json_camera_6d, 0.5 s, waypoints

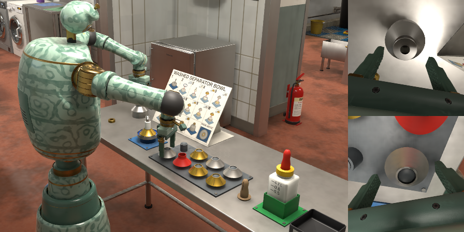R -30 148 1848, -2 92 38, -42 34 -84, 97. L -189 -108 2287, -1 93 38, 86 20 -48, 75. Base. Camera 873, 1 -93 -38
{"right": {"position": [-0.030, 0.148, 1.848], "rotation": [0.907, 0.177, -0.382, -0.421, 0.342, -0.840], "gripper": 0.097}, "left": {"position": [-0.189, -0.108, 2.287], "rotation": [0.517, -0.322, 0.793, 0.856, 0.201, -0.476], "gripper": 0.075}, "base": [0.000, 0.000, 0.000]}

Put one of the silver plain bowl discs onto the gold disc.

{"right": {"position": [-0.030, 0.161, 1.853], "rotation": [0.907, 0.174, -0.382, -0.420, 0.346, -0.839], "gripper": 0.097}, "left": {"position": [-0.189, -0.108, 2.287], "rotation": [0.517, -0.322, 0.793, 0.856, 0.200, -0.476], "gripper": 0.075}, "base": [0.000, 0.000, -0.001]}
